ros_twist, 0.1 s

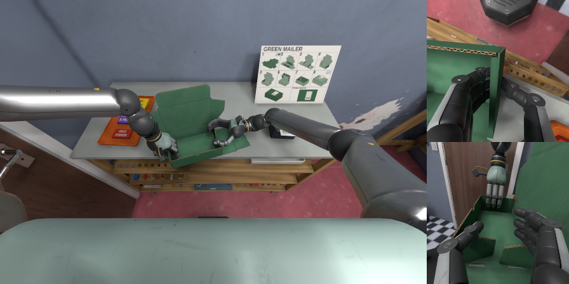R 524 2 908, -28 96 -7, 94 28 21, 54, tips 0 -35 144, 23 36 146, 0 36 146, -23 38 146. L 450 199 866, 4 -14 -99, -30 94 -15, 3, tips 0 12 142, 23 -10 144, 0 -10 144, -23 -9 144. Base. Head 0 57. Camera 122 1 1467, 54 0 -84, 0 -100 0

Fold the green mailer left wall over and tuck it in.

right_twist: {linear: {x: 0.000, y: 0.000, z: 0.000}, angular: {x: 0.00, y: 0.00, z: 0.00}}
right_gripper: {position: 0.058}
right_thumb: {thumb_x: 0.000, thumb_y: 0.000, thumb_z: 0.000}
right_index: {index_x: 0.000, index_y: 0.000, index_z: 0.000}
right_middle: {middle_x: 0.000, middle_y: 0.000, middle_z: 0.000}
right_ring: {ring_x: 0.000, ring_y: 0.000, ring_z: 0.000}
left_twist: {linear: {x: -0.003, y: -0.004, z: -0.025}, angular: {x: 0.58, y: 0.19, z: 0.01}}
left_gripper: {position: 0.000}
left_thumb: {thumb_x: 0.000, thumb_y: 0.000, thumb_z: 0.000}
left_index: {index_x: 0.000, index_y: 0.000, index_z: 0.000}
left_middle: {middle_x: 0.000, middle_y: 0.000, middle_z: 0.000}
left_ring: {ring_x: 0.000, ring_y: 0.000, ring_z: 0.000}
cmd_vel: {linear: {x: 0.000, y: 0.000}, angular: {z: 0.00}}
head: {pan: 0.00, tilt: 0.00}
